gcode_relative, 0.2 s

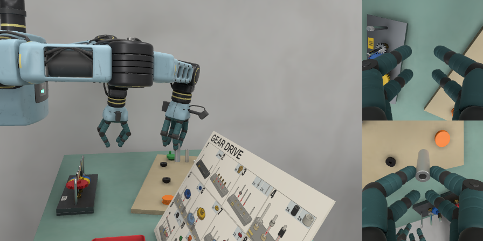R 496 -48 188, -14 10 -99, -56 -83 0, 14, tips 19 -15 132, 19 16 131, -19 11 130, -19 -11 130. L 323 120 158, -7 17 -98, 99 15 -4, 27, tips 19 22 131, 19 -22 131, -19 -21 131, -19 21 131. Base. Camera 275 -947 424, 26 95 -17, 97 -26 3

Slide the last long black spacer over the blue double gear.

T1 G91 G1 X-46.9 Y33.4 Z5.5 A0.0 B0.0 C0.0 S10.4
T2 G91 G1 X52.5 Y23.6 Z0.0 A-5.2 B-1.6 C6.0 S27.0
